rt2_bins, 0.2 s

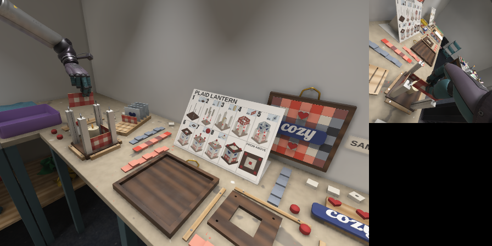R 489 207 244, -8 -14 -99, 12 -98 12, 0, tips 15 41 125, 24 54 125, 7 54 125, -10 43 56, -22 42 51. Base. Camera 239 -646 466, 67 62 -41, 69 -72 4

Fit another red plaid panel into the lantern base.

0 128 128 125 129 129 129 255 128 128 128 128 128 128 128 128 128 128 128 128 128 128 128 128 128 128
